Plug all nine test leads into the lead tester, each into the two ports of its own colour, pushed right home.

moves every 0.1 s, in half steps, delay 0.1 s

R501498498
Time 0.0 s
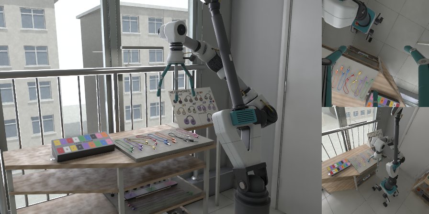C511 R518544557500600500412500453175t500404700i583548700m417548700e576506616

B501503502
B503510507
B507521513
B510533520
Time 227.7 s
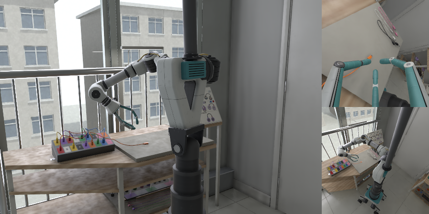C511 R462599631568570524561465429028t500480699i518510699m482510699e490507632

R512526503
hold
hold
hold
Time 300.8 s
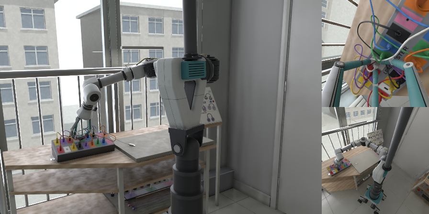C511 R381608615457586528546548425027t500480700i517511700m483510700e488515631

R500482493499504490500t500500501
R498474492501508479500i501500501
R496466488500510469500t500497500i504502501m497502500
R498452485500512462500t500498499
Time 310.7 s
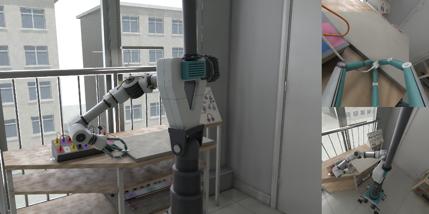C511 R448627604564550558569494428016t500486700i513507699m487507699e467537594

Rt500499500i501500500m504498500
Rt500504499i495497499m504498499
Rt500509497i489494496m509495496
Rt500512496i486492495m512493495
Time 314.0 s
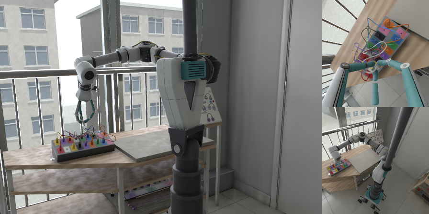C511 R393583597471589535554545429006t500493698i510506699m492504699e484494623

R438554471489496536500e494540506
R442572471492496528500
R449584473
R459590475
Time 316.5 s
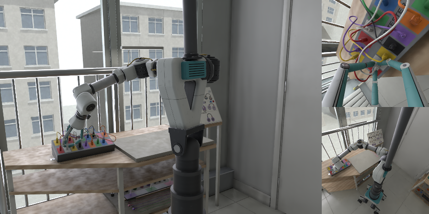C511 R376613591450582529549554432005t500493698i510505699m491503699e477514617

hold
hold
R499508502499504502500t500517493i476487489m522490490
R498512503498508503500t500518493i475486488m524489489
R497518505498510503500m524488489
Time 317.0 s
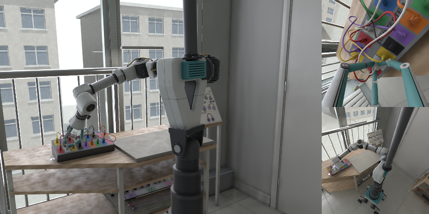C511 R376614591451582529548554431004t500494698i509505699m492502698e476515617

R497522505t500518493i475486488
R497522505
R497524505
hold
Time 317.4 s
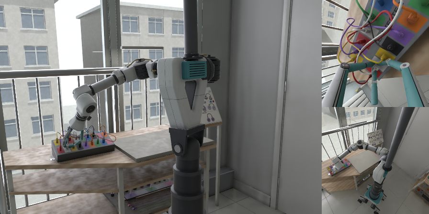C511 R376615592451581531545554429004t500493698i509504698m492501698e476516617

R495520504
hold
hold
hold
R500506500e500496500
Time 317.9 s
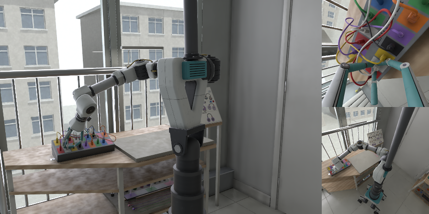C511 R376616592451581531545554429003t500494698i509503698m492501698e476517616

R501498498t500513495i481490493m519493493
Rt500505498i494497498m506497498
R502498497t500499500i501500500m499500500
Rt500499500m499500500
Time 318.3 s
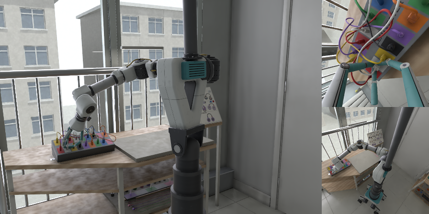C511 R376615592451581531545554429005t500493698i509504698m491501698e476515616

Rt500499500i501500500m499501500
Rt500498500i502501500m499501500
Rt500493500i506503500m495504500
Rt500490501i510506501m493507501
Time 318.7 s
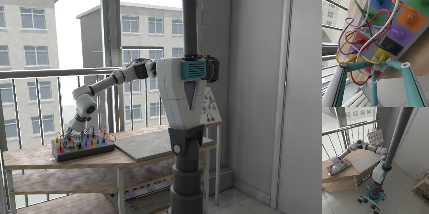C511 R376616592451581531545554429009t500490698i511505698m489502699e476515616

Ri511507502m495506501
Ri509506502m498504501
R501498498499502502500i508505501
R499496497498512503500t500499500i507505502
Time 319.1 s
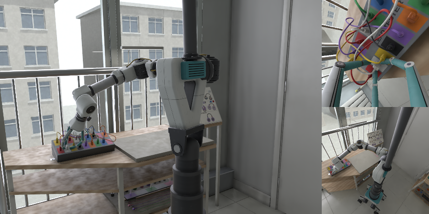C511 R376615592451581531545554429026t500481699i518510698m483509700e476515616

R500492496497520505500i507504502m499501500
R500488493497522501500
R500484493498516492500
R498474492498514480500i501501501
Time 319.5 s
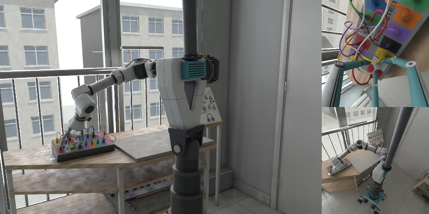C511 R376614592453581534537553424032t500480699i524514700m482510700e475515615

R497462489497512470500i497498500m501500500
R501450487494514464500i494497499
R508442486491516461500i494496499
R530434493487520464500t500503499i495497498m505497498
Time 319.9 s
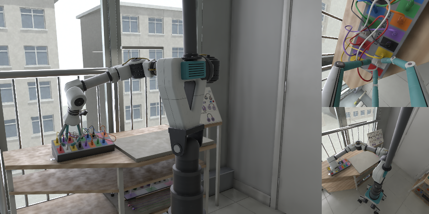C511 R377609591469588535539546420029t500480699i521512700m483510700e472514610

R552430504481524470500t500500501i497498500m500500499
R579434521479528473500t500499500m499501500
R597444537477528476500
R614456547476528478500
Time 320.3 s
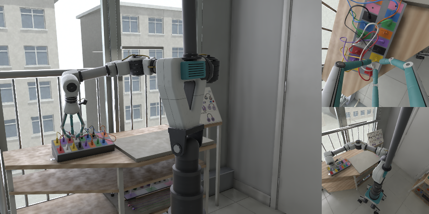C511 R387599592490595529534531411026t500480699i517510700m484510699e471511609

R622466554477526481500
R628474559478524482500
R628480559480522483500
R630486560483520482500
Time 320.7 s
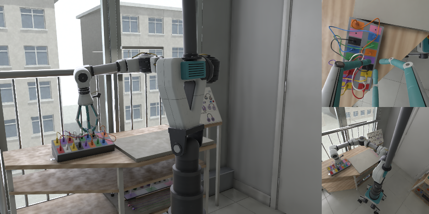C511 R407594600503599517524516404026t500480699i517510700m483510699e483508624

R628490559484520483500
R627496560484520483500e600502574
R629498561483518485500
R628500563483518485500
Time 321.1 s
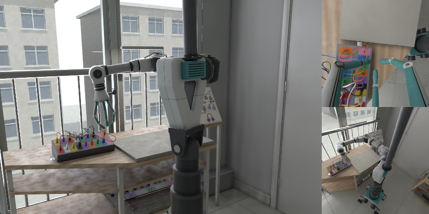C511 R429592610513599507513505401026t500480699i517510700m483510699e499508639

R628502563485518486500
R628504563486518484500
R629506561486516484500
R628508563485516486500
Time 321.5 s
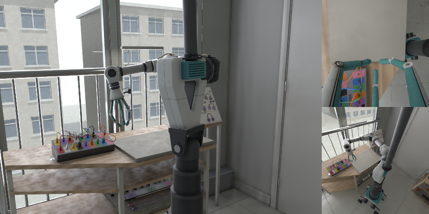C511 R450593621521598497503496400026t500480699i517510700m483510699e517510649

R628510563487516487500
R628510563487516487500
R628512563487516487500
R628514563487516487500e613512511
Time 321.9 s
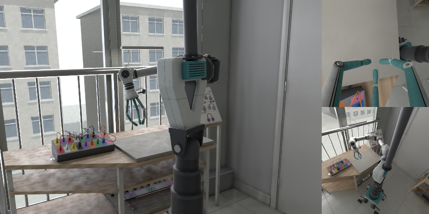C511 R472595631527596487494488401026t500480699i517510700m483510699e537512655

R628516563485516486500e612510506
R627516565485516486500
R627518565485518486500
R627520565485518486500
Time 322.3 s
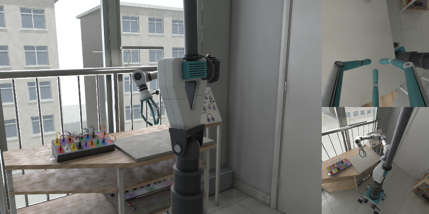C511 R496598643532591475482480404026t500480699i517510700m483510699e560515657

R628524563485518486500
R628526563486518484500
R626528562486518484500
R625530564484520483500
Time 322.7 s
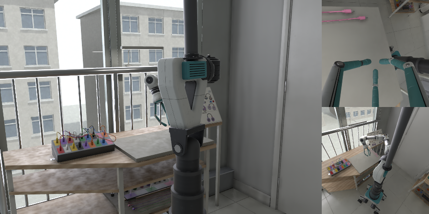C511 R517602653536586463470473408026t500480699i517510700m483510699e574518655

R626534562483520485500
R625540561482522484500e531516491
R623544560481522481500
R613548554483522482500
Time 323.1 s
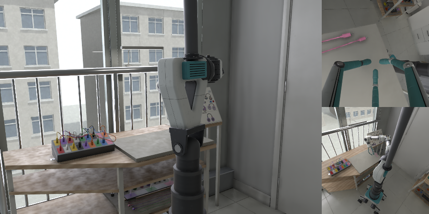C511 R535607662538579452459468415026t500480699i517510700m483510699e580520654

R600550548483518485500
R579548532490512489500
R557544521494506494500
R535532508
